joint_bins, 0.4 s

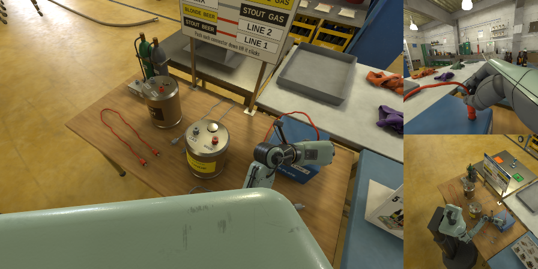R joints -60 6 120 -54 -73 87, 507 394 222, 60 48 -64, 79 -47 39, 4, tips 20 39 149, 31 64 151, 8 62 150, -13 49 80. Torso joints 577. Base. Head 84 54. Camera 38 72 798, 6 58 -81, 99 -10 0

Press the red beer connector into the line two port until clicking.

128 128 128 128 128 128 1 131 154 118 124 118 122 126 118 122 128 128 125 128 128 128 128 128 128
